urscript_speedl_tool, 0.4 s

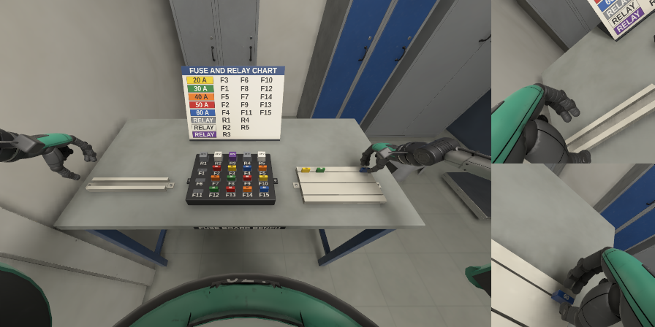R 453 500 400, 1 100 2, 1 -2 100, 18, tips 15 30 124, 24 64 125, 7 63 125, -10 41 66, -21 39 60. L -447 370 295, 0 100 0, -1 0 -100, 47, tips 15 -15 124, 24 -78 126, 7 -78 125, -10 -40 66, -22 -39 60. Base. Head 0 49. Camera 554, 0 77 64, 100 0 0

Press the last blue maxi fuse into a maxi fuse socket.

speedl(in_tool([0.000, 0.000, 0.026, 0.00, 0.00, 0.00]), a=5) # right
rq_move(228) # right
set_thumb([0.000, 0.007, 0.000]) # right
set_index([0.000, -0.015, 0.000]) # right
set_middle([-0.002, -0.010, 0.000]) # right
set_ring([0.000, 0.000, 0.000]) # right
set_little([0.000, 0.000, 0.000]) # right
speedl(in_tool([0.000, 0.000, 0.000, 0.00, 0.00, 0.00]), a=5) # left
rq_move(129) # left
set_thumb([0.000, 0.000, 0.000]) # left
set_index([0.000, 0.000, 0.000]) # left
set_middle([0.000, 0.000, 0.000]) # left
set_ring([0.000, 0.000, 0.000]) # left
set_little([0.000, 0.000, 0.000]) # left
set_base([0.000, 0.000, 0.000])
set_head([0.00, 0.00])
